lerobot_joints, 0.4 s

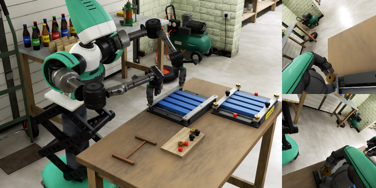R joints 104 29 -88 96 121 -70 -57, 440 40 64, -1 0 -100, -50 87 1, 21, tips 15 29 124, 24 64 125, 6 65 125, -10 41 66, -21 39 60. L joints 128 52 -116 106 82 -111 148, 504 317 63, 0 0 -100, 17 -98 0, 21, tips 15 -28 124, 24 -64 125, 6 -64 126, -10 -40 66, -21 -39 59. Torso joints 145. Base. Camera 1131 -1456 940, -40 80 -45, 90 44 0
{"right_j1.pos": 104.0, "right_j2.pos": 28.8, "right_j3.pos": -87.7, "right_j4.pos": 96.4, "right_j5.pos": 120.6, "right_j6.pos": -70.2, "right_j7.pos": -57.4, "right_grip.pos": 22, "right_thumb_x.pos": 14.9, "right_thumb_y.pos": 28.5, "right_thumb_z.pos": 124.2, "right_index_x.pos": 24.1, "right_index_y.pos": 64.0, "right_index_z.pos": 125.4, "right_middle_x.pos": 6.1, "right_middle_y.pos": 65.0, "right_middle_z.pos": 125.4, "right_ring_x.pos": -9.7, "right_ring_y.pos": 40.8, "right_ring_z.pos": 65.6, "right_little_x.pos": -21.5, "right_little_y.pos": 39.1, "right_little_z.pos": 59.7, "left_j1.pos": 128.1, "left_j2.pos": 52.5, "left_j3.pos": -116.5, "left_j4.pos": 106.0, "left_j5.pos": 81.9, "left_j6.pos": -110.6, "left_j7.pos": 147.6, "left_grip.pos": 22, "left_thumb_x.pos": 14.8, "left_thumb_y.pos": -27.9, "left_thumb_z.pos": 124.2, "left_index_x.pos": 23.7, "left_index_y.pos": -64.0, "left_index_z.pos": 125.3, "left_middle_x.pos": 6.0, "left_middle_y.pos": -64.4, "left_middle_z.pos": 125.5, "left_ring_x.pos": -10.2, "left_ring_y.pos": -40.1, "left_ring_z.pos": 65.7, "left_little_x.pos": -21.3, "left_little_y.pos": -39.0, "left_little_z.pos": 59.4, "t1.pos": 145.2, "forward.pos": 0.0, "left.pos": 0.0, "turn_left.pos": 0.0}

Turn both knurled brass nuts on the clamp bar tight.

{"right_j1.pos": 108.8, "right_j2.pos": 35.0, "right_j3.pos": -92.8, "right_j4.pos": 107.2, "right_j5.pos": 110.9, "right_j6.pos": -55.8, "right_j7.pos": -30.6, "right_grip.pos": 4, "right_thumb_x.pos": 15.9, "right_thumb_y.pos": 38.7, "right_thumb_z.pos": 121.0, "right_index_x.pos": 22.7, "right_index_y.pos": 60.3, "right_index_z.pos": 124.0, "right_middle_x.pos": 6.4, "right_middle_y.pos": 59.8, "right_middle_z.pos": 123.5, "right_ring_x.pos": -9.7, "right_ring_y.pos": 40.8, "right_ring_z.pos": 61.7, "right_little_x.pos": -20.4, "right_little_y.pos": 39.6, "right_little_z.pos": 55.8, "left_j1.pos": 133.3, "left_j2.pos": 58.3, "left_j3.pos": -121.0, "left_j4.pos": 115.9, "left_j5.pos": 72.0, "left_j6.pos": -102.4, "left_j7.pos": 129.3, "left_grip.pos": 4, "left_thumb_x.pos": 16.9, "left_thumb_y.pos": -46.2, "left_thumb_z.pos": 119.0, "left_index_x.pos": 22.3, "left_index_y.pos": -55.8, "left_index_z.pos": 123.0, "left_middle_x.pos": 6.0, "left_middle_y.pos": -55.3, "left_middle_z.pos": 122.1, "left_ring_x.pos": -10.2, "left_ring_y.pos": -40.1, "left_ring_z.pos": 61.9, "left_little_x.pos": -20.3, "left_little_y.pos": -39.0, "left_little_z.pos": 56.4, "t1.pos": 145.3, "forward.pos": 0.2, "left.pos": -0.1, "turn_left.pos": 0.0}
